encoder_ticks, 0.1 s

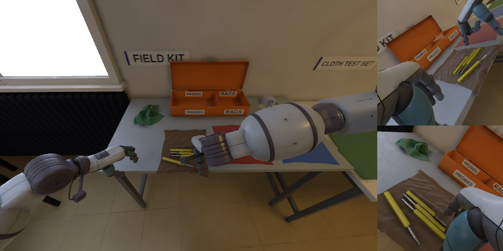R joints 112 41 -116 135 33 -75 100, 534 -44 897, -1 0 -100, 99 15 -1, 80, tips 22 -10 153, 22 126 154, 9 54 93. L joints 0 60 5 138 53 -47 4, 489 267 903, 20 -13 -97, -80 56 -24, 50, tips 21 -23 153, 30 -93 155, 6 -93 154. Torso joints 481. Base. Head 0 45. Camera 196 0 1447, 71 0 -71, 0 -100 0
3326,2511,731,3579,2425,1200,3183,80,22,-10,153,22,126,154,9,54,93,2049,2727,2105,3614,2656,1514,2092,50,21,-23,153,30,-93,155,6,-93,154,481,0,0,2048,2049,2561

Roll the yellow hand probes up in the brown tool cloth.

3309,2476,743,3567,2422,1153,3231,73,21,-7,154,22,121,156,9,54,92,2049,2727,2105,3614,2657,1514,2092,50,21,-23,153,30,-93,155,6,-94,154,481,0,0,2048,2049,2560
